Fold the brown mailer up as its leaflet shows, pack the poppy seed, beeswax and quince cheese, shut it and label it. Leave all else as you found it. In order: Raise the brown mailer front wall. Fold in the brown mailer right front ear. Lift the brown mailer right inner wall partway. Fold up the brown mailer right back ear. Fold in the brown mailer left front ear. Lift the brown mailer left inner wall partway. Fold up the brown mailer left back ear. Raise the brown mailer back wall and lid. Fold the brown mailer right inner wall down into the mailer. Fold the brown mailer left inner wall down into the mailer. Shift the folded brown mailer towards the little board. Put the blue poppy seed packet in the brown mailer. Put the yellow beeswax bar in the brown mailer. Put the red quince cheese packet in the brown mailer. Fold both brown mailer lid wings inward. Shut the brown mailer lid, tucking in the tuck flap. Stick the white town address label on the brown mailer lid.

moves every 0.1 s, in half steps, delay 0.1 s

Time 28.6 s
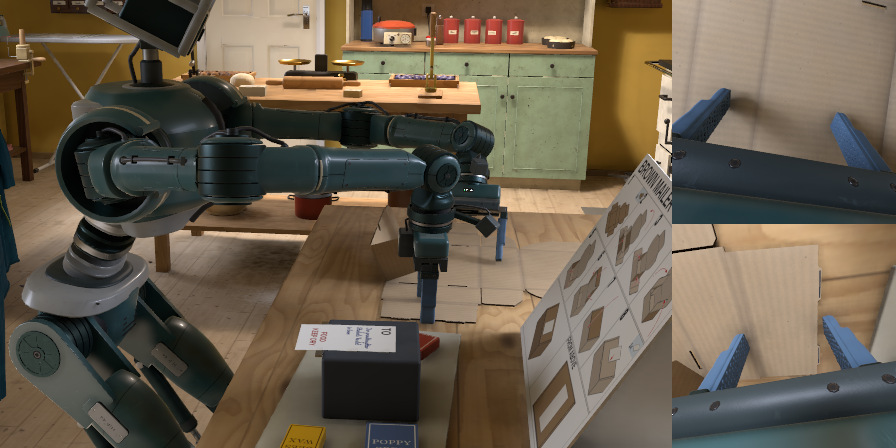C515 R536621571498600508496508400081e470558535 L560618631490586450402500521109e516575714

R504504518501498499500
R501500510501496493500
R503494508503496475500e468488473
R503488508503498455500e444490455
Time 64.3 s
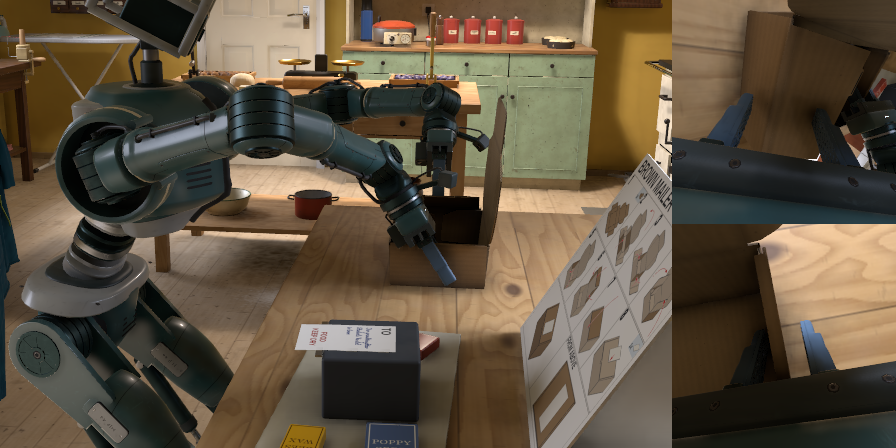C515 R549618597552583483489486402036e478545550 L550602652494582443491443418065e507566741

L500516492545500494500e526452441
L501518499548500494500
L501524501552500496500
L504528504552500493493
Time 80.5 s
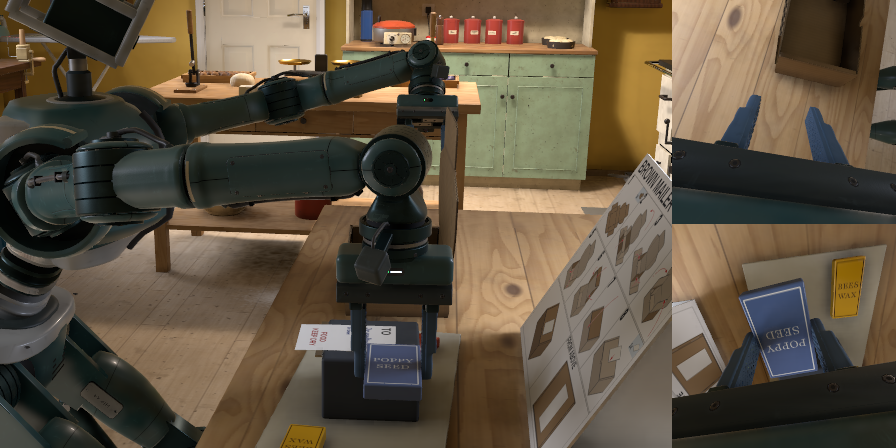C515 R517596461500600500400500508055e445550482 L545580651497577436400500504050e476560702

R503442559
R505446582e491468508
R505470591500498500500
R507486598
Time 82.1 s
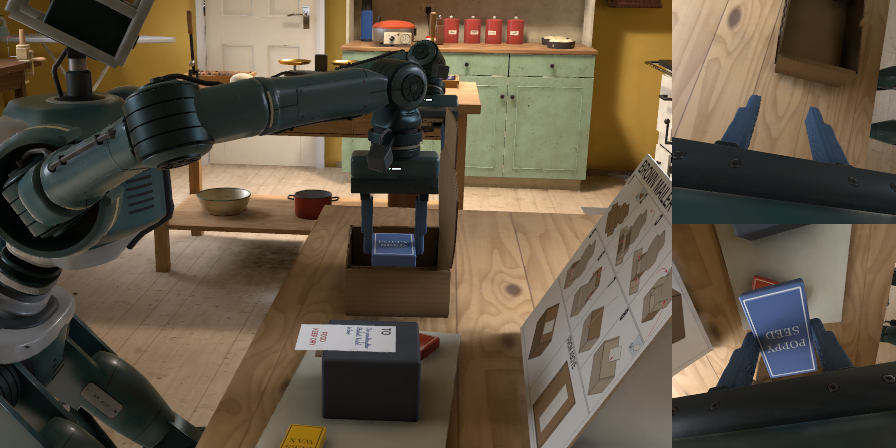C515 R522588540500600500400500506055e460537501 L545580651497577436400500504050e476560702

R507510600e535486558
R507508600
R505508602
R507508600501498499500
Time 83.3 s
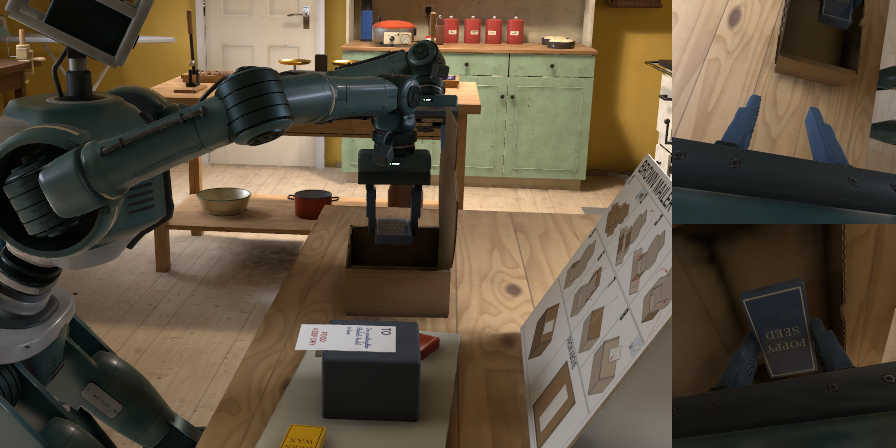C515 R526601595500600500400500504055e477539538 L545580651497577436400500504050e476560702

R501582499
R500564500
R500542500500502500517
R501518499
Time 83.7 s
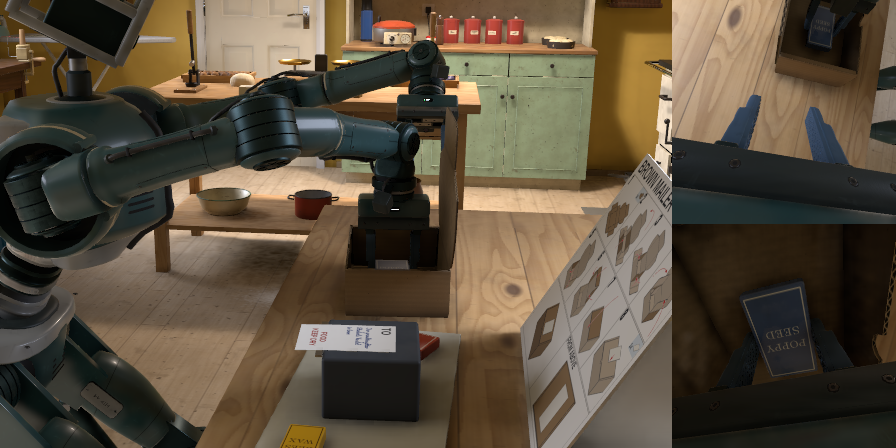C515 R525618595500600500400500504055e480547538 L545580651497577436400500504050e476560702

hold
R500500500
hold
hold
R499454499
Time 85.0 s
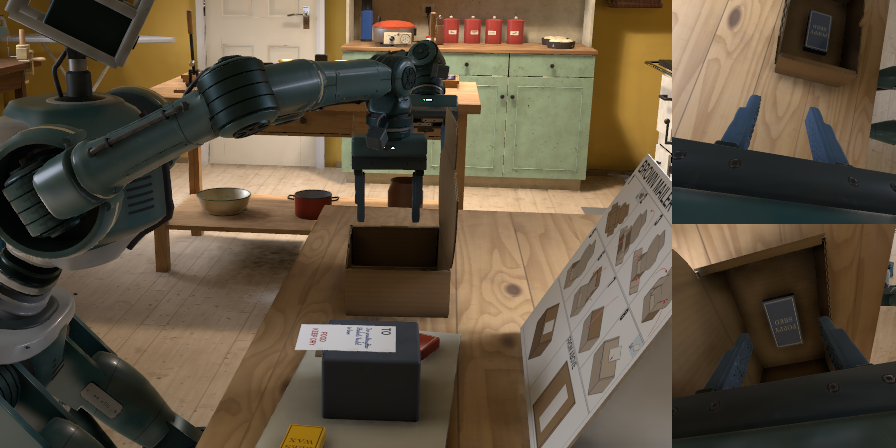C515 R522590582500600500400500505072e472534526 L545580651497577436400500504050e476560702

R475478395500504500500e454488419
R473484397
R475490395499502501500
R476496394499504501500
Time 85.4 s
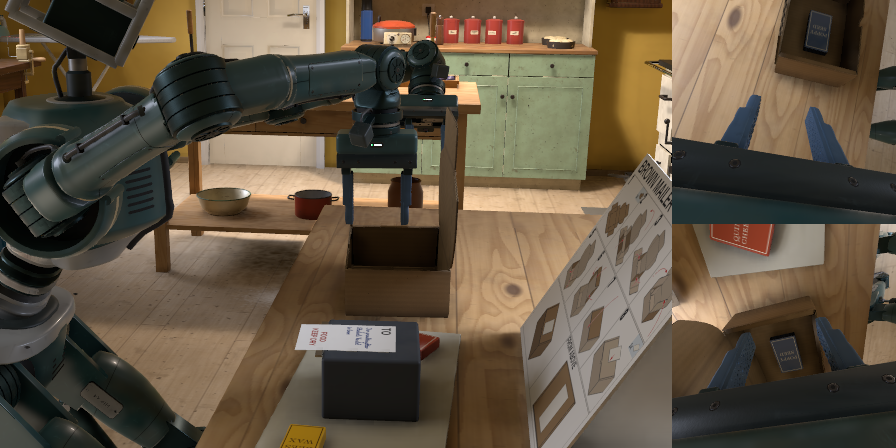C515 R516585557501600500400501508067e459533504 L545580651497577436400500504050e476560702

R475500395
R473504394499502501500e446518438
R473504394499504501500e444518443
R475502395e445524448
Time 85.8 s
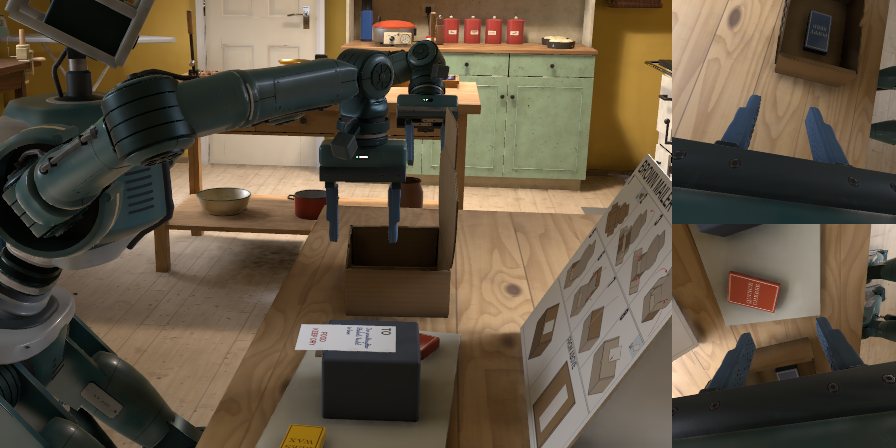C515 R511585537501600500400501510067e450536492 L545580651497577436400500504050e476560702

R475502395500502500497e446528452
R475504395500502500500
R475504395499504501500
R475508395499504501500
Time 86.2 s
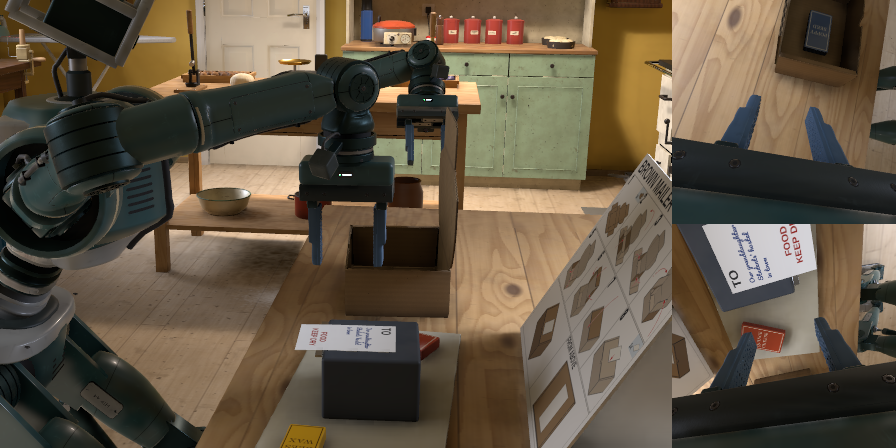C515 R505585514501600501401501511064e438542482 L545580651497577436400500504050e476560702

R475512395
R473518397500502500500
R475522398500504500500e460528480
R476528400e465524484
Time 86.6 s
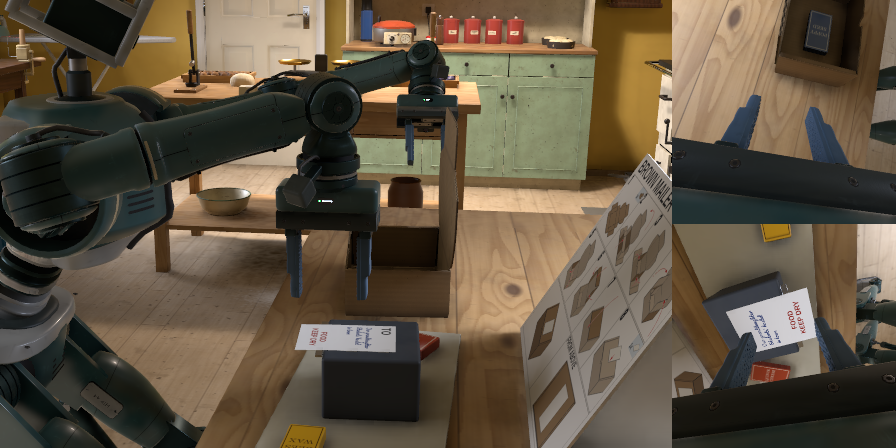C515 R499588489500600501401500514064e426551474 L545580651497577436400500504050e476560702

R476530400497502500500
R476532400499504501500
R479530408500504500500
R486520443
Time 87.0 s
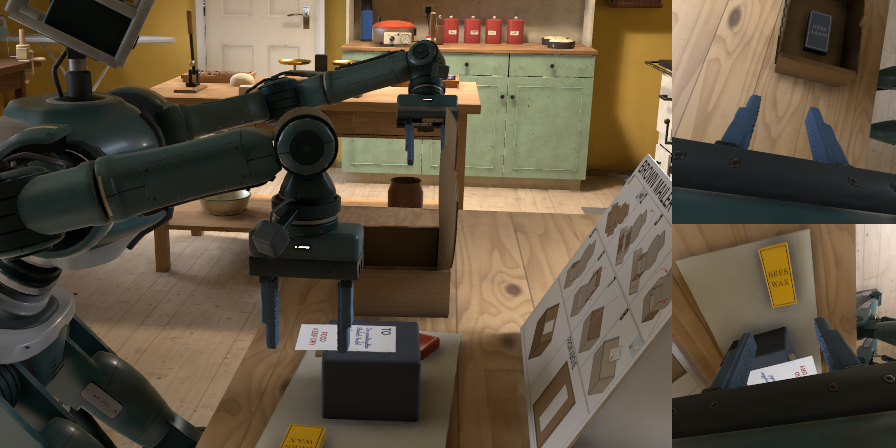C515 R494594469500600500401500516064e421556472 L545580651497577436400500504050e476560702

R494508480
hold
hold
hold
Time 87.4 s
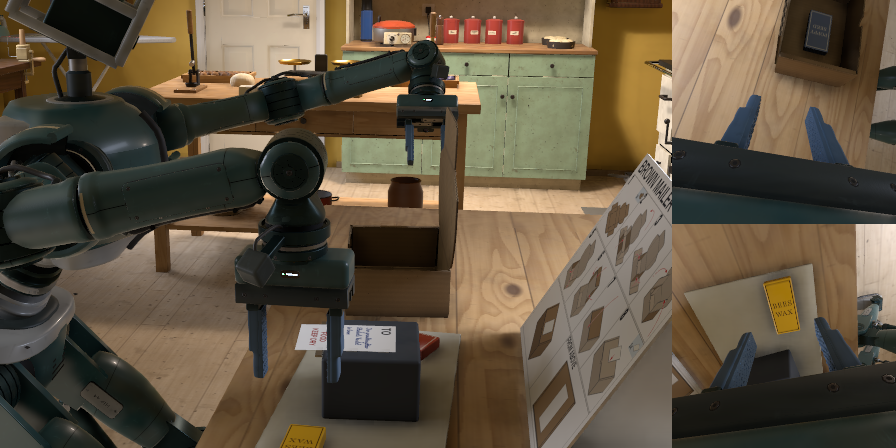C515 R492597462500600500401500517064e420558471 L545580651497577436400500504050e476560702

hold
R503536500
R504572501500502500500
R503588500500504500500
R503582500500504500491
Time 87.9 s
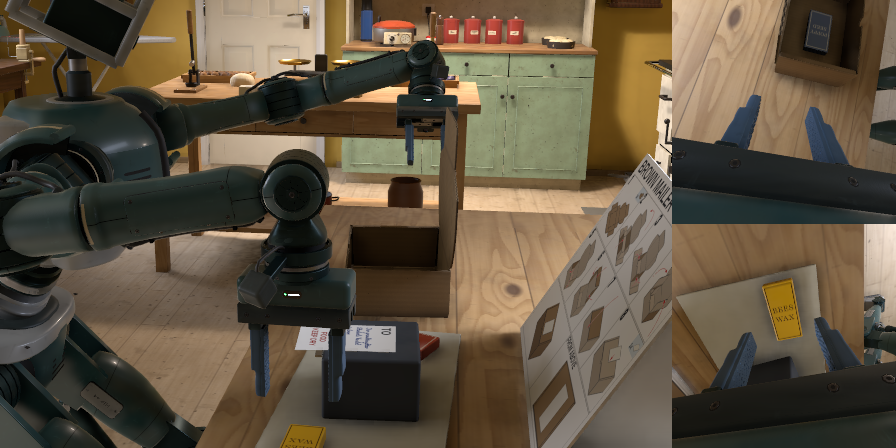C515 R493604462500600500402500517064e419560471 L545580651497577436400500504050e476560702

R501566501
R501542501
R500520500
hold
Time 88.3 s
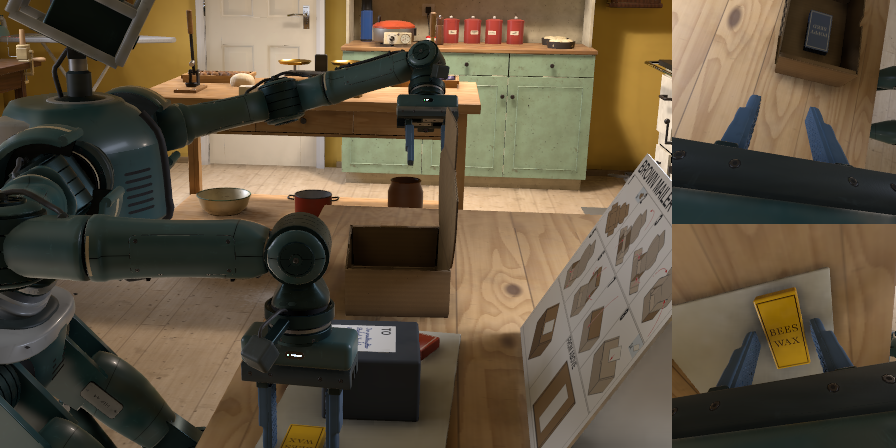C515 R493619462500600500402500519055e418563470 L545580651497577436400500504050e476560702

hold
R500500500500500500473
hold
hold
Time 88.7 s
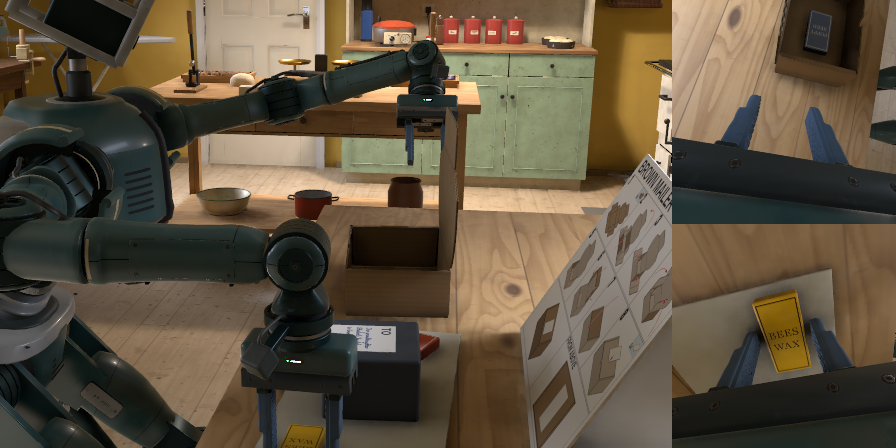C515 R493619462500600500402500519053e418563470 L545580651497577436400500504050e476560702

hold
hold
hold
R500496500
R500482500
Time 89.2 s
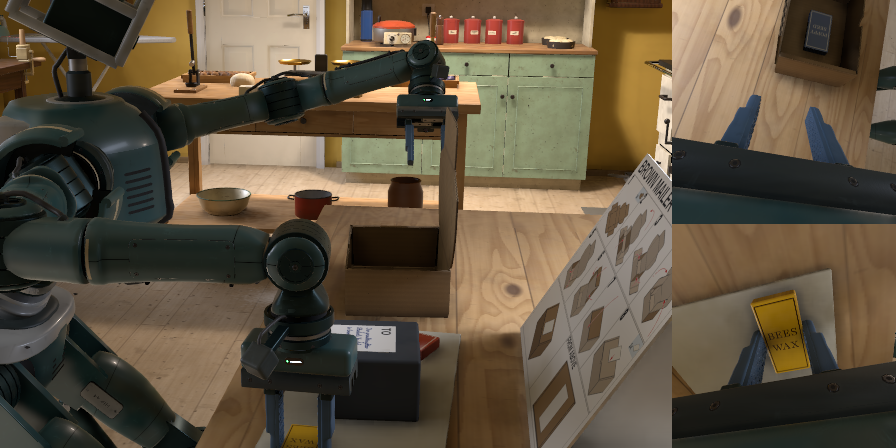C515 R493619462500600500402500519039e418563470 L545580651497577436400500504050e476560702

R500464500
R500440500
R499422501
R499414501
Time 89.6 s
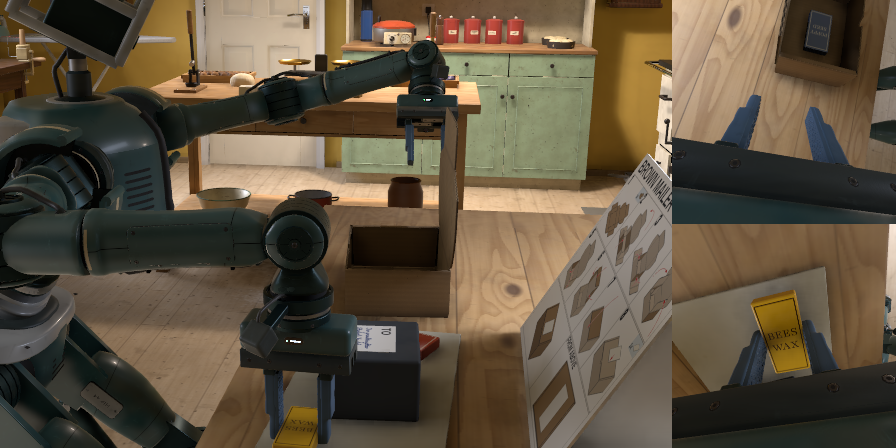C515 R493612462500600500402500519039e418562470 L545580651497577436400500504050e476560702

R499418501
R500450500e507480504
R500484500e500484503
Re500498500
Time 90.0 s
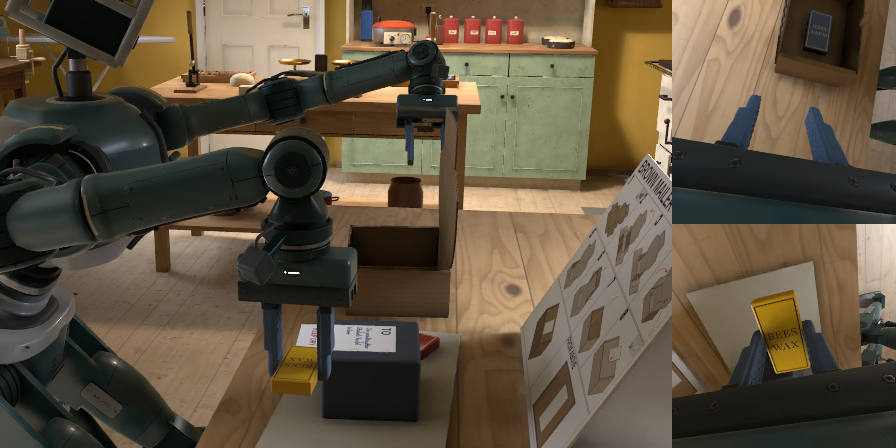C515 R493596462500600500402500519039e420558471 L545580651497577436400500504050e476560702

hold
R500500500
hold
R503496506
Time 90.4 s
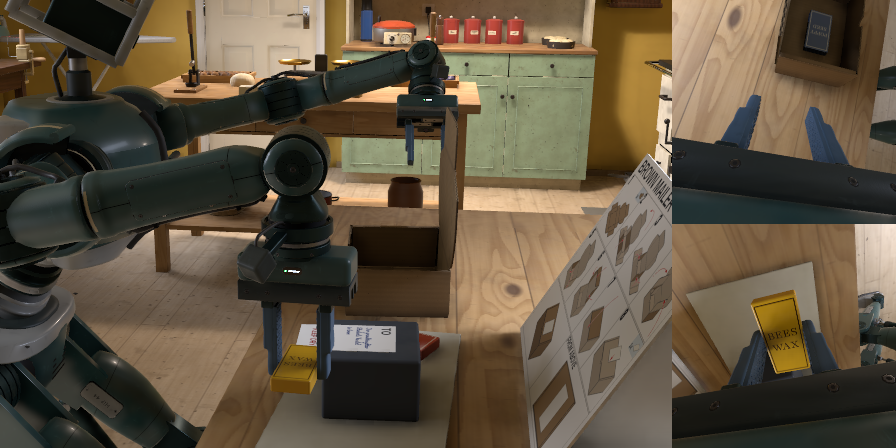C515 R493596462500600500402500519039e420558471 L545580651497577436400500504050e476560702

R518474533500496500500
R532452564500494500500
R538450586500494500500
R535464592500496500500e535464518
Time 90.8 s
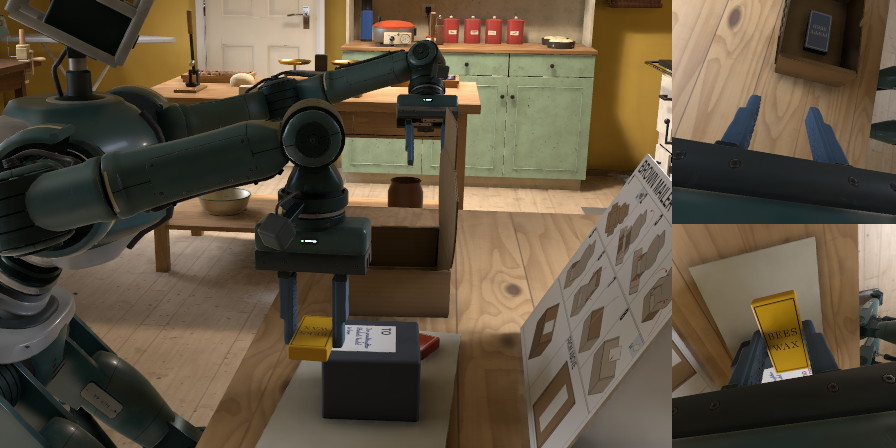C515 R498589472500600500401500516039e424555473 L545580651497577436400500504050e476560702

R532478598500496500500e534466520
R528486602500496500500e534472520
R527492603500496500500e537476523
R525496605501496499500e540474526
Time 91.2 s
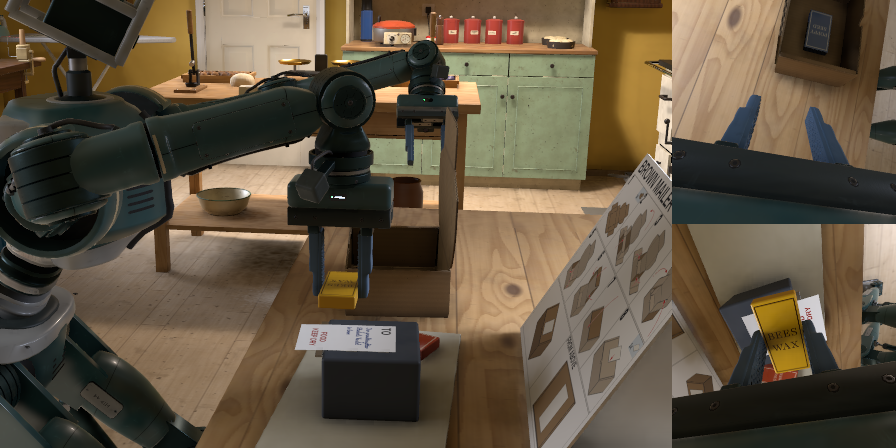C515 R504585493500600499401500513039e432548477 L545580651497577436400500504050e476560702

R525498605
R525498605500496500500
R527498603
R525496605503496500500
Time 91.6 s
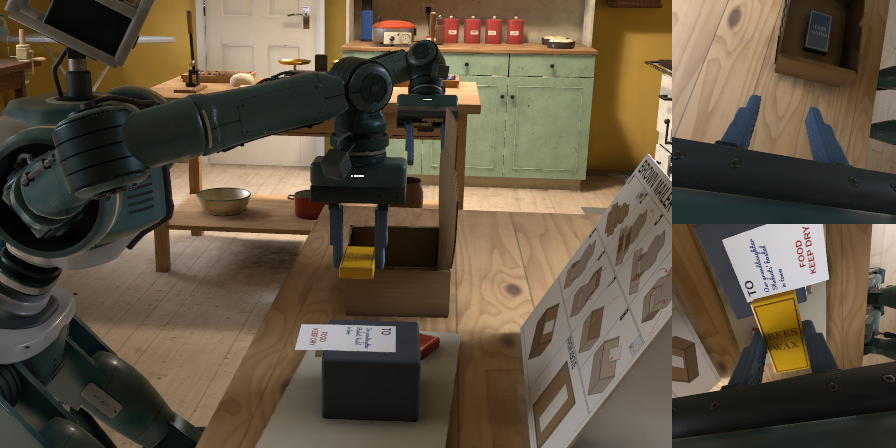C515 R511585519500600499401500511039e445541486 L545580651497577436400500504050e476560702

R524498603e548474548
R524500603501498499500
R522504605500496500500
R521508606500496500500
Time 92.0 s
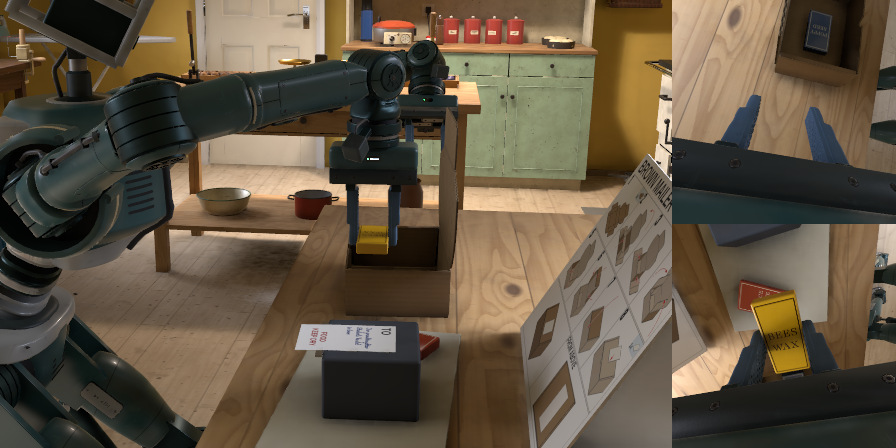C515 R515584538500600500400500509039e453537494 L545580651497577436400500504050e476560702

R520512605
R518514603501498499500e544490567
R518516603e542492571
R518518603500498500500e542498576
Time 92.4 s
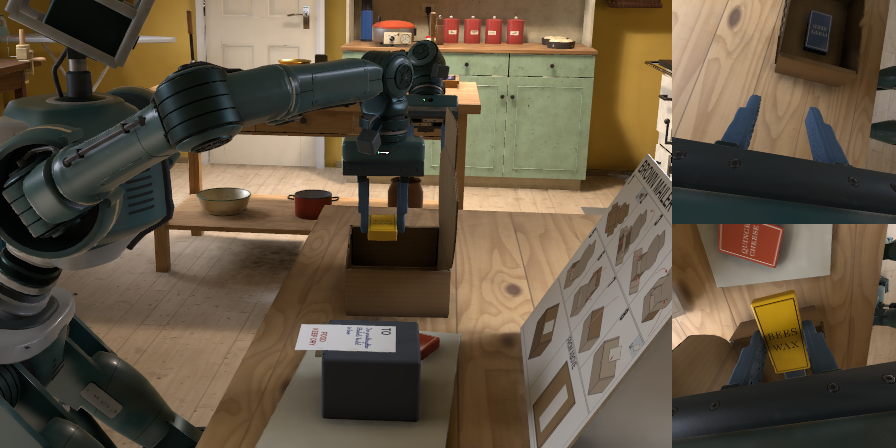C515 R520587561500600500400500507039e464535508 L545580651497577436400500504050e476560702

R518518603e541502581
R517518605500498500500e535506584
R517516605501498499500
R515522598501496499500
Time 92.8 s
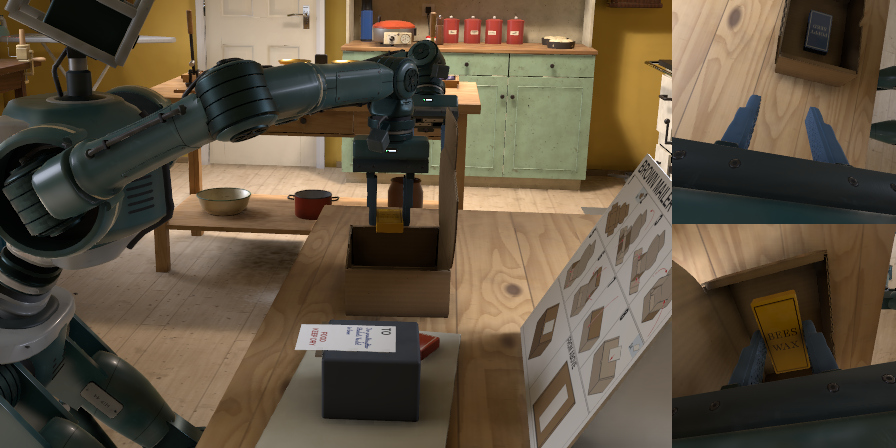C515 R523591584499600500400499506039e472535526 L545580651497577436400500504050e476560702

R511546562
R506572525
R503586503
R501586499
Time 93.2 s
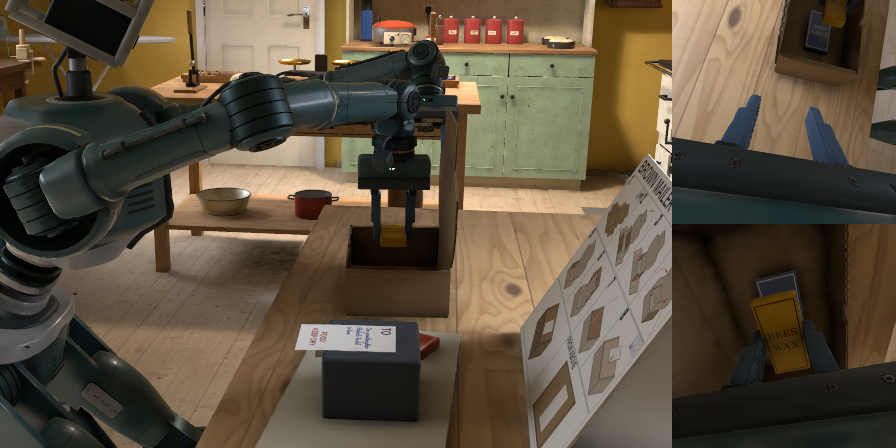C515 R525603596500600500400500504039e478540538 L545580651497577436400500504050e476560702

R501568499
R501546499500500500517
R500520500
hold
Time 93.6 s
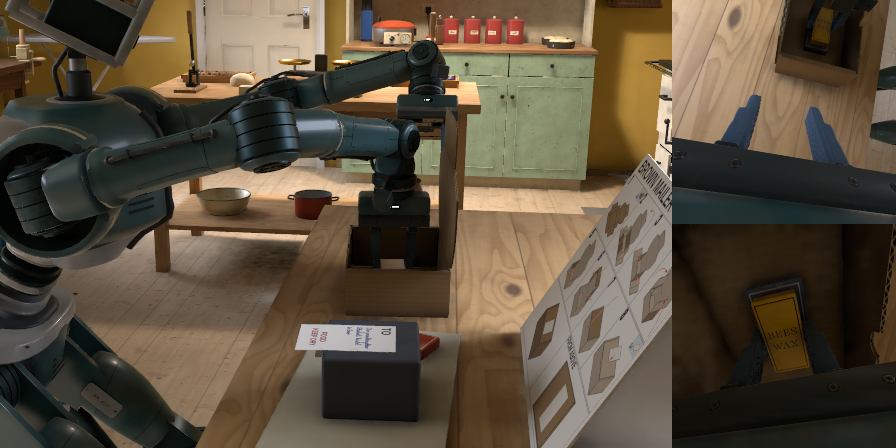C515 R526616595500600500400500504045e480547537 L545580651497577436400500504050e476560702

R500500500
hold
hold
R499454499e492472503
R499408499
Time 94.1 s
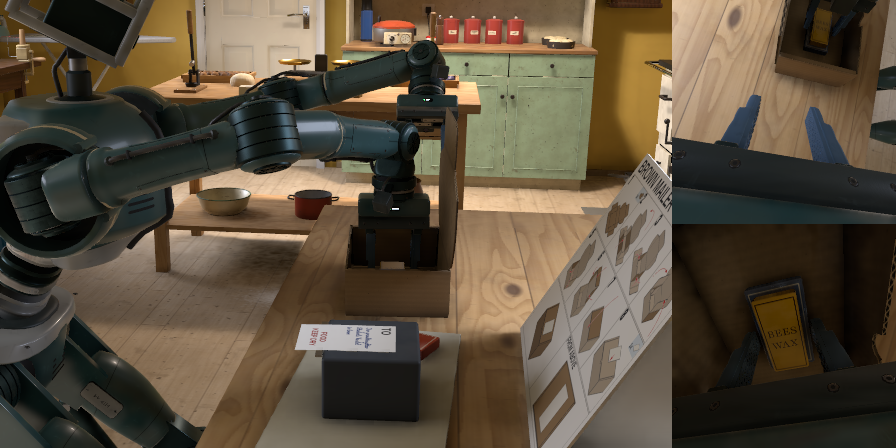C515 R525613595500600500400500504056e479545537 L545580651497577436400500504050e476560702

R497392492500496500500
R499408476500488500505
R499442442500472500500
R499476408500456500505
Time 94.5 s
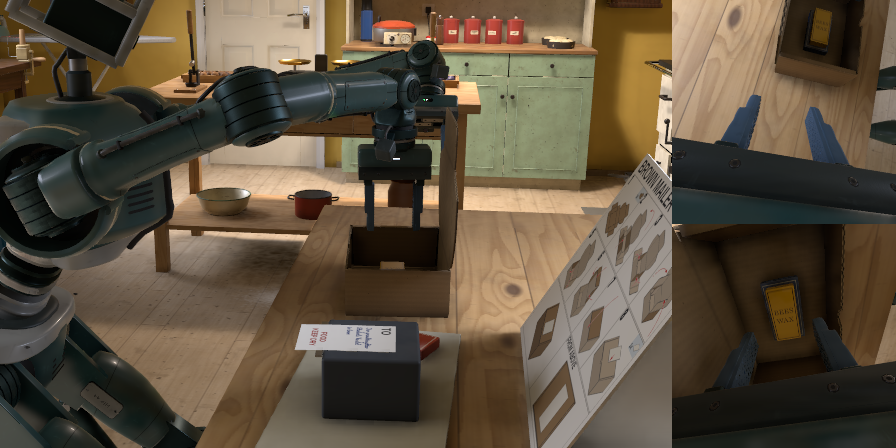C515 R525594591500600500400500497061e476538536 L545580651497577436400500504050e476560702

R499496391500448500500
R499502391499446501504
R497502393497446500500e470508425
R499500391499446499505e468508428
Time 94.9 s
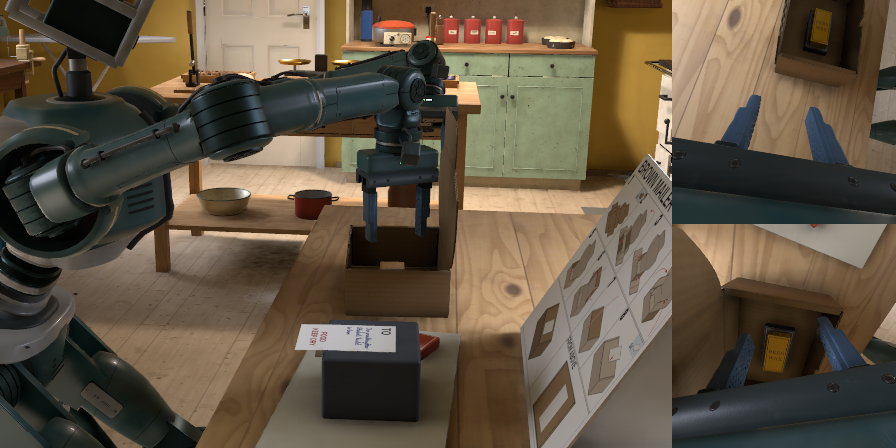C515 R525593568500600500409500460069e472539518 L545580651497577436400500504050e476560702

R499500391500448500500e466514432
R499502391499446501504e466518438
R499502391499446501500e466518443
R499500400500450500500
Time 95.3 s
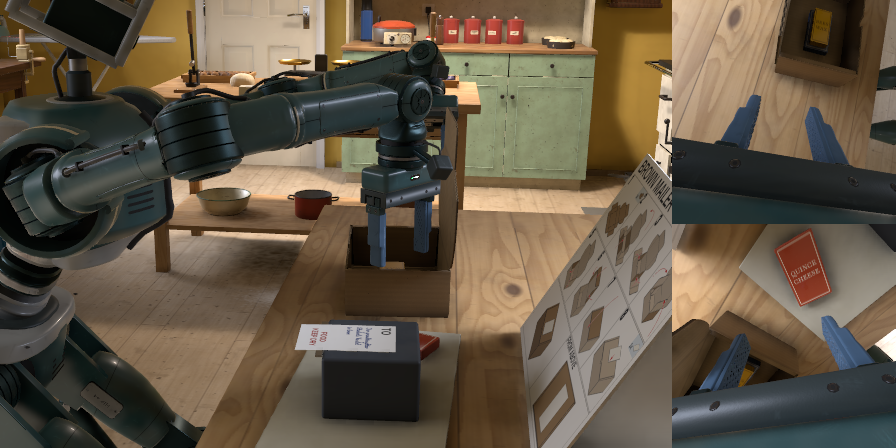C515 R525593545500600500432500427078e464542503 L545580651497577436400500504050e476560702

R499502436500470500500
R499500479497488500500
hold
R500500503
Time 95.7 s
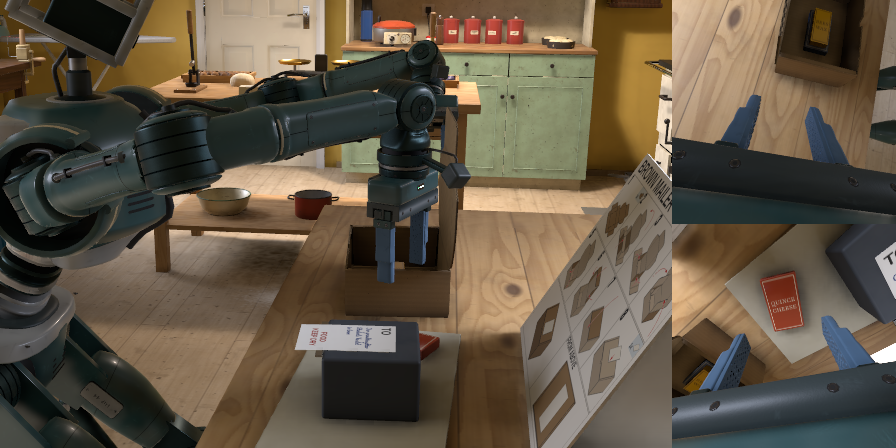C515 R524593534500600500447500415078e459545496 L545580651497577436400500504050e476560702

hold
hold
R501540501
R503580500500502500500
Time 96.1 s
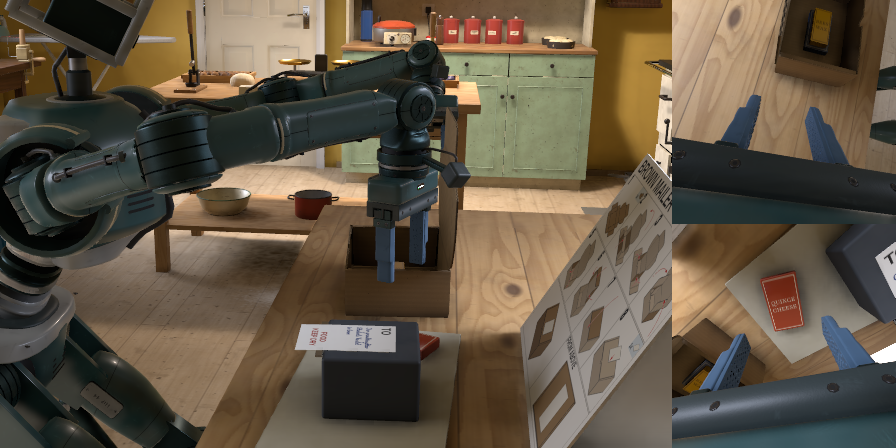C515 R524596534500600500447500415078e460546496 L545580651497577436400500504050e476560702

R501600499
R500592500500500500491
R500574500e506526497
R501550499e501514499
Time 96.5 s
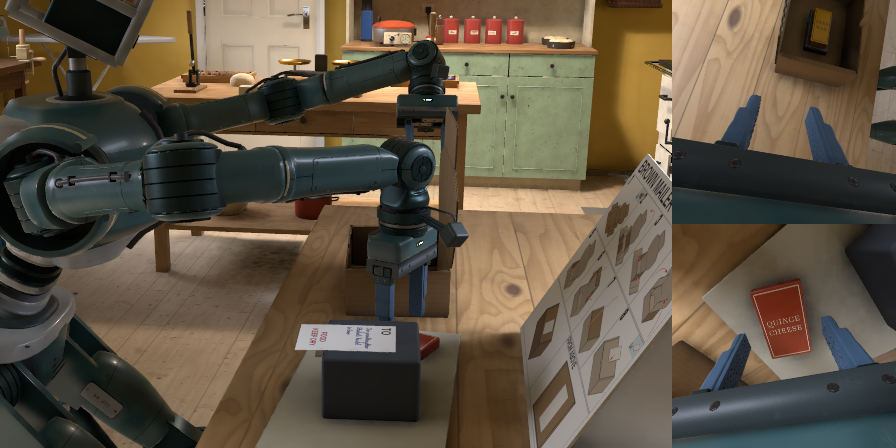C515 R524614534500600500447500415073e461552494 L545580651497577436400500504050e476560702

R500524500
hold
hold
R500500500500500500473
hold
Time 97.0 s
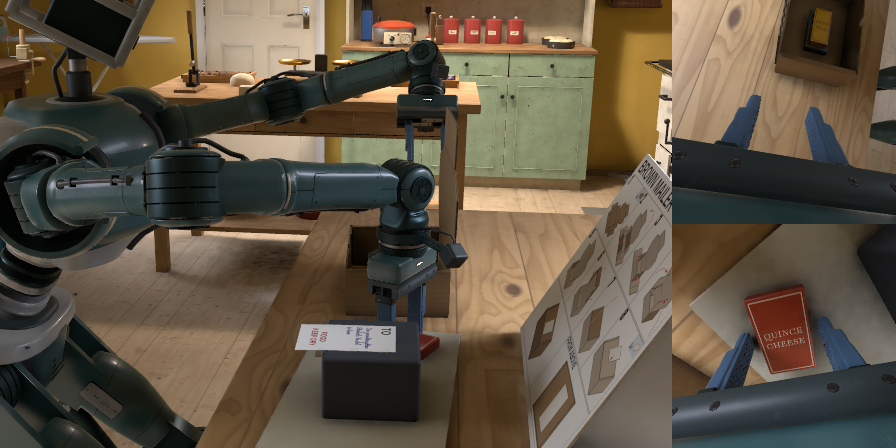C515 R524619534500600500447500415069e461554494 L545580651497577436400500504050e476560702

hold
hold
hold
hold
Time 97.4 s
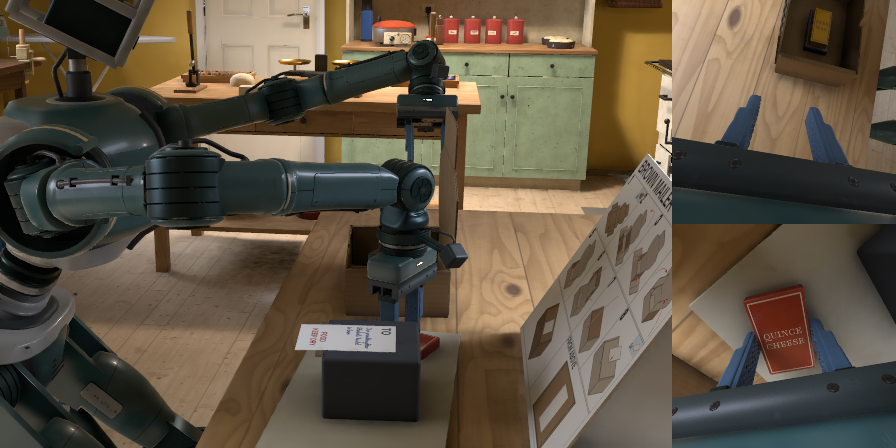C515 R524619534500600500447500415053e461554494 L545580651497577436400500504050e476560702

R500498500
R500484500
R500464500
R500438500
R499420501
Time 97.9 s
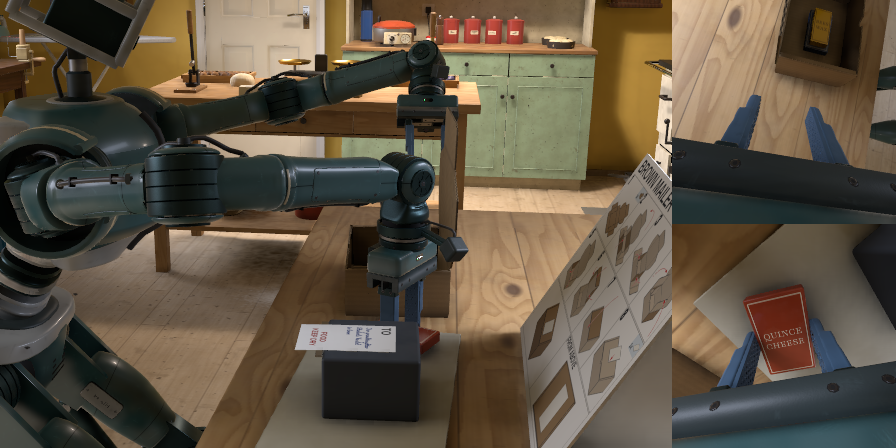C515 R524616534500600500447500415053e461553494 L545580651497577436400500504050e476560702

R499412501
R500418500
R500450500
R500482500
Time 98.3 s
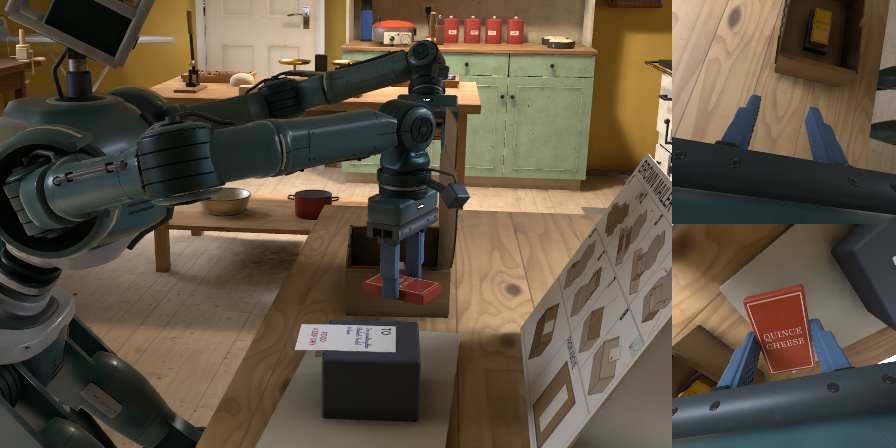C515 R524596534500600500446500416053e460546496 L545580651497577436400500504050e476560702

hold
R500500500
R500500508501504499500
R500498545501522499500e514488520
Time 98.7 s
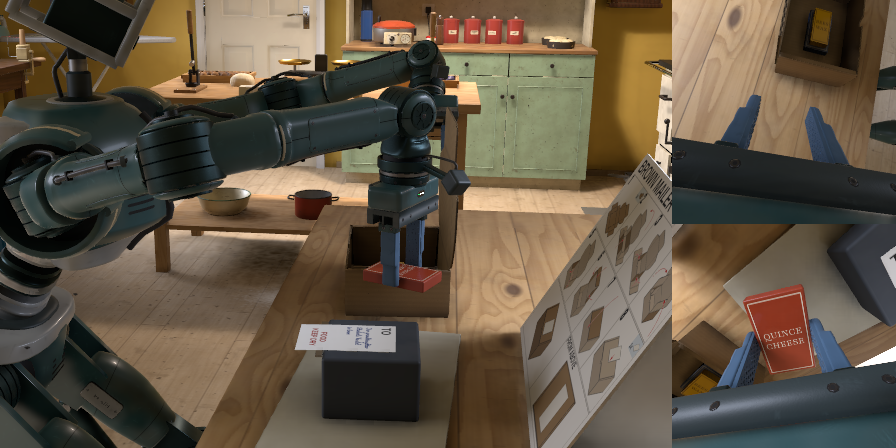C515 R524596534500600500447500415053e460546496 L545580651497577436400500504050e476560702

R501496586500542500500e528478542
R501494606499550501500e535476558
R501496606501552501500e535482561
R501496603503552500500e532482564
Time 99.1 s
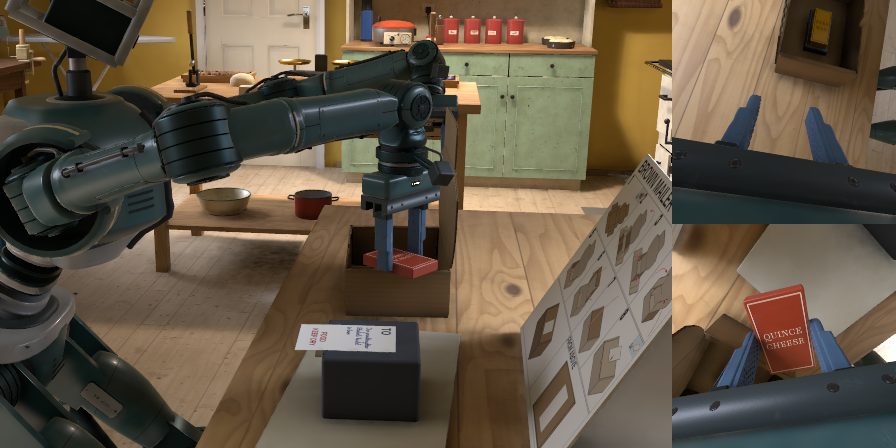C515 R525595549500600499427500432053e465543504 L545580651497577436400500504050e476560702

R501494606501552499500
R503494607500552500500
R501494606500552500500
R501496606501552499500
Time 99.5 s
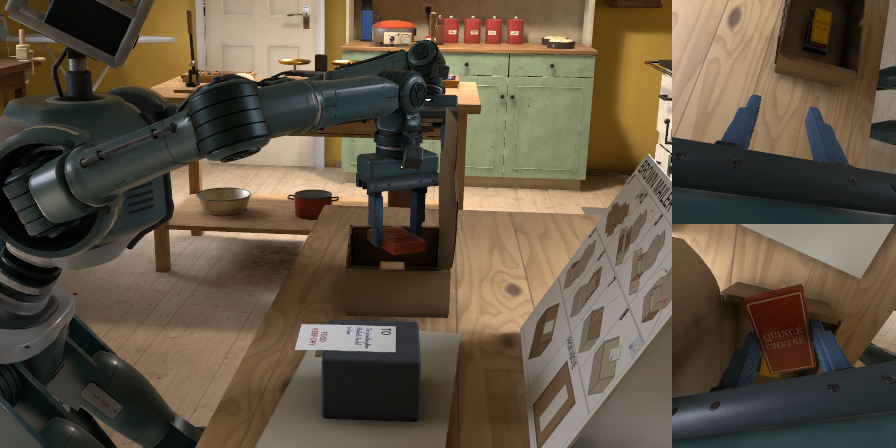C515 R525594572500600500406500465053e472539519 L545580651497577436400500504050e476560702

R501500603501550499500
R501522575501538499500
R501548544500522500500
R501568518501510501500e511524511
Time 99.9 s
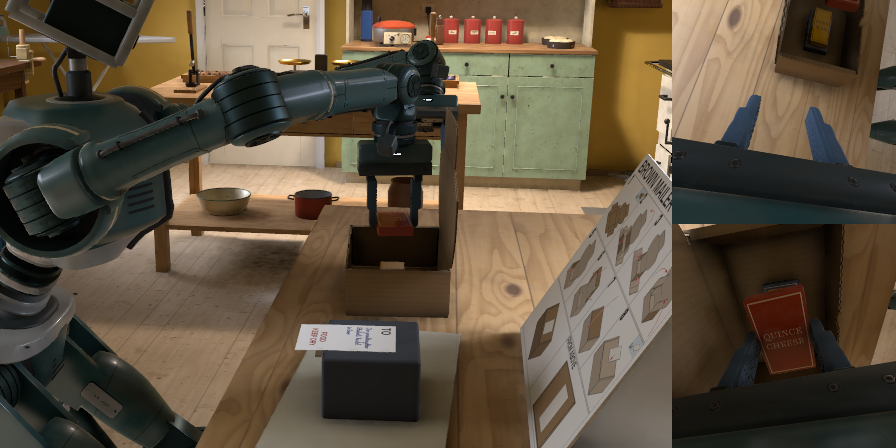C515 R525595593500600500400500500053e477539536 L545580652497577436400500504050e476560702

R501576507e510526501
R501562499
R500540497500500500517
R499518499
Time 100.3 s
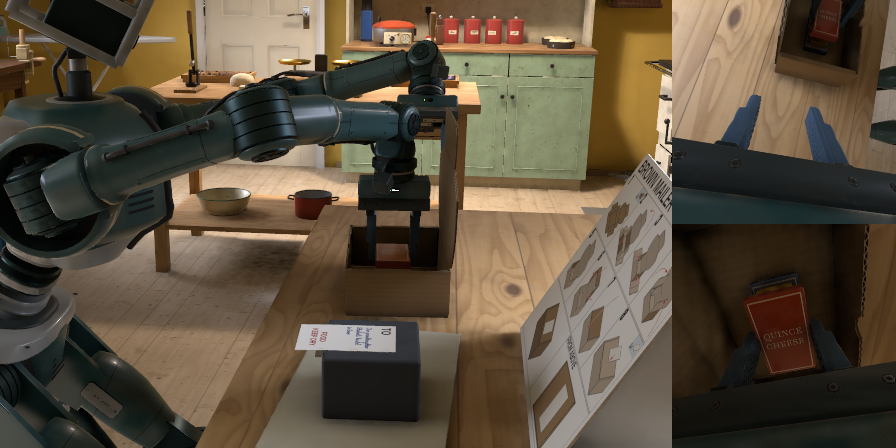C515 R525610595500600500400500504053e479544537 L545580651497577436400500504050e476560702

R500504500
hold
hold
hold
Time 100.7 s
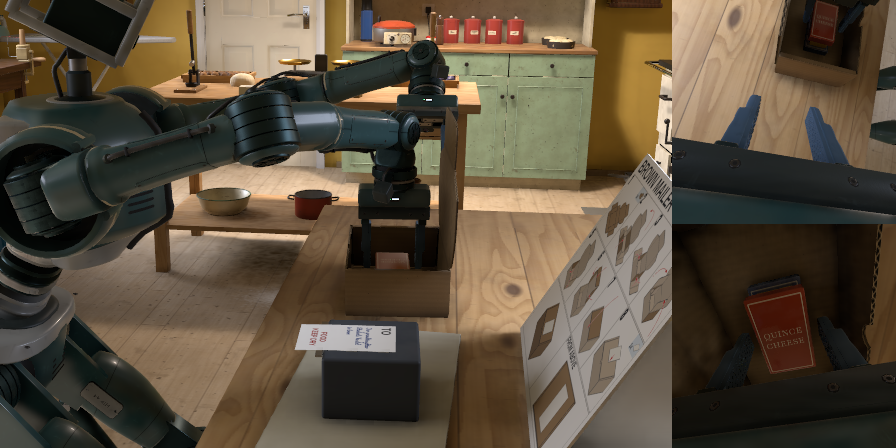C515 R525612595500600500400500504070e479545537 L545580651497577436400500504050e476560702

R500456500 L509512472
R499412496 L516520445
R494402480504500499497 L511516458
R492418458510500499493 L504504487
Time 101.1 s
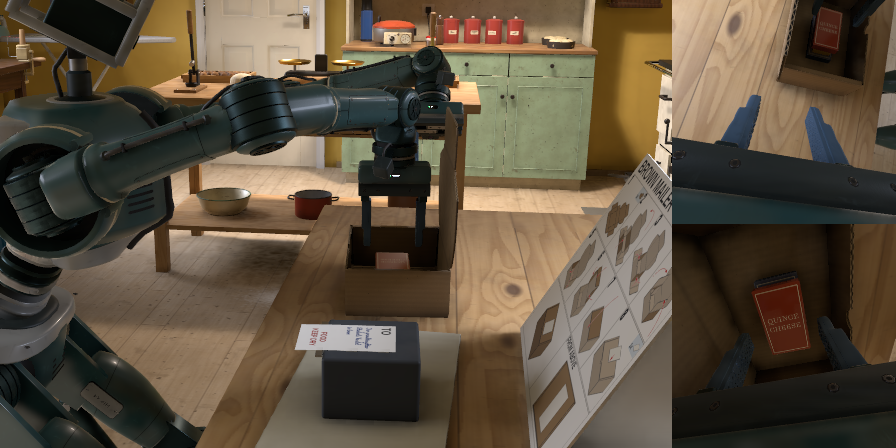C515 R525598593500600501400500504067e477539535 L547583644497577436400500505050e479561698

R489444432516500499500 L500500500
R489464412520500500496
R492474404523500500500e461506395
R497476404523500500496e456510405
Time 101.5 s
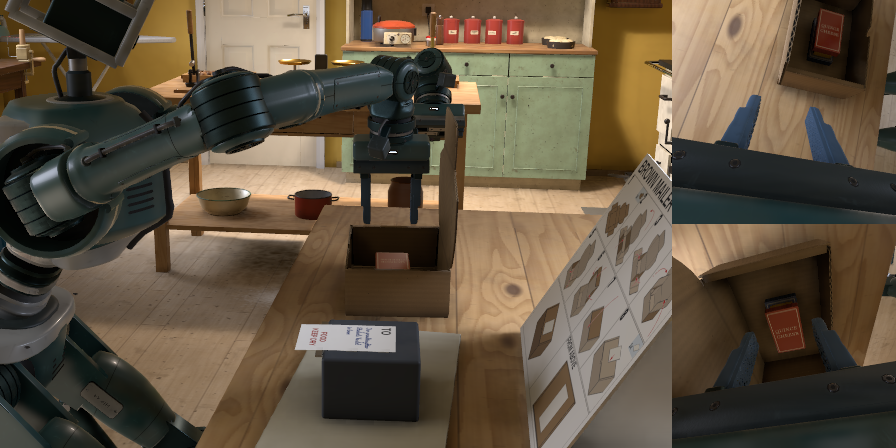C515 R523589579501599513400500505059e472537520 L547583644497577436400500504050e479561698

R512478404521500499500
R524478405520500500495
R538480411520500500500
R551480421518498501500
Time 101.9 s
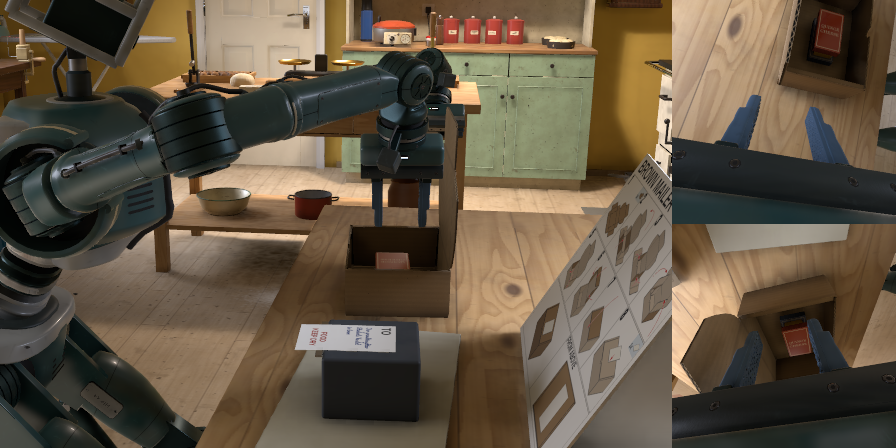C515 R528583556502595531400500505050e463543501 L547583644497577436400500504050e479561698

R569486439513500501500
R582492463507500499500
R559498483
R524500496
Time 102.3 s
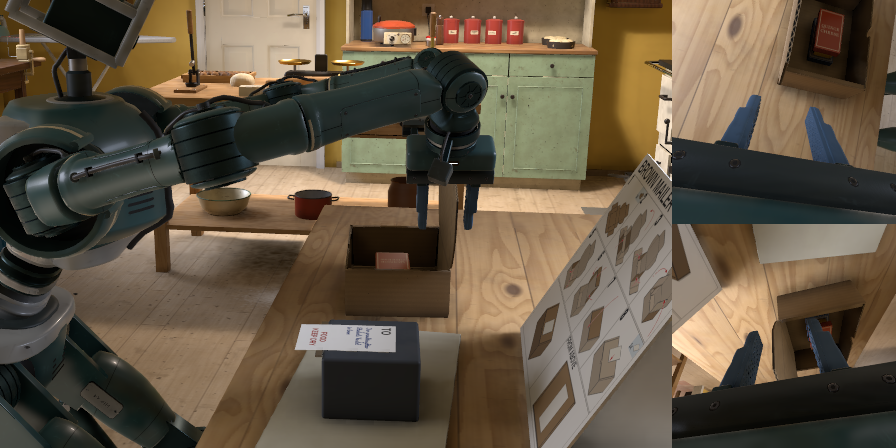C515 R541581546502593538400500504050e468545506 L547583644497577436400500504050e479561698

hold
hold
R500500503500500500500
hold
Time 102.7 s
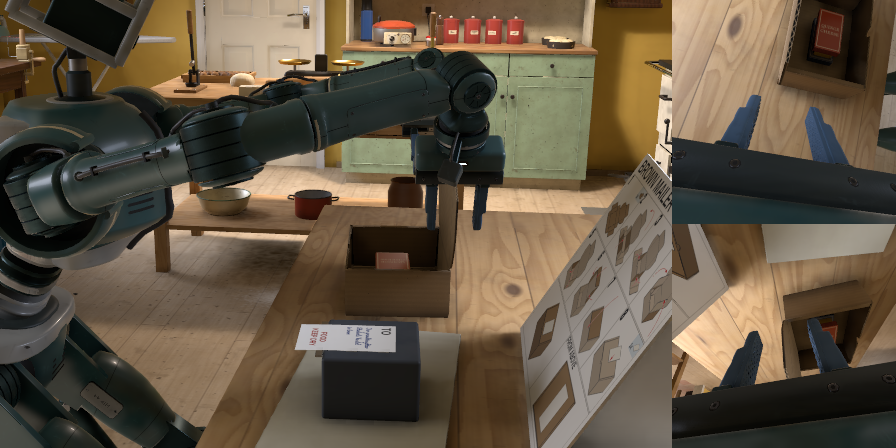C515 R543581546502593537400500504050e470546509 L547583644497577436400500504050e479561698

R501500510500500500489 L501500493500500500489
R506500531500502503500 L504500473500502500500
R507500544500504503481 L507500459500504503484
R506502540 L504500462
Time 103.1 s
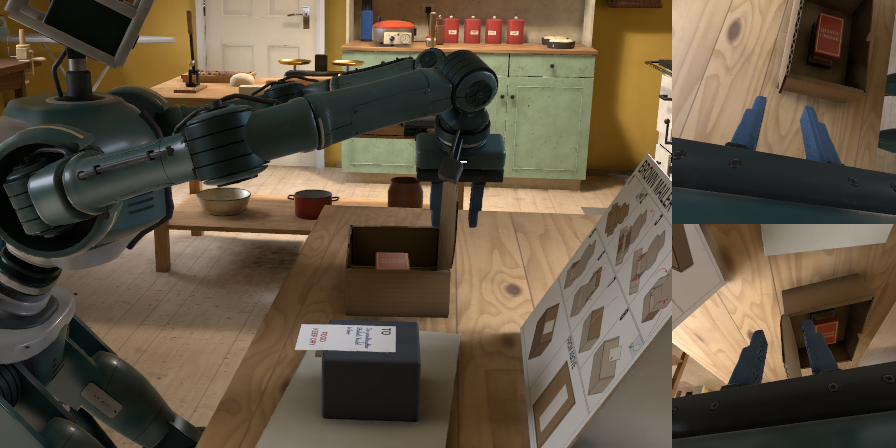C515 R543581551501593538400499505035e471546511 L548583640496577436400500505034e480561697

R503502531500502500486 L501498470500502500486
R501500527 L499498476
R501500518500500500482 L499500482500500500481e503492494
hold
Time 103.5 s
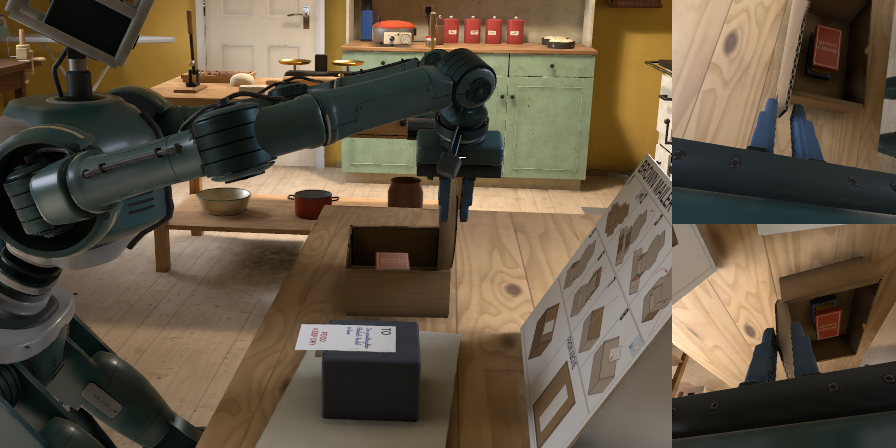C515 R544582557501593537400499506012e473545515 L548583634495577436400499507012e482561692

R500500503 L500500497
hold
R499500501500506500500 L499500499500494500500
R493500501500520500500 L492500500500480500500
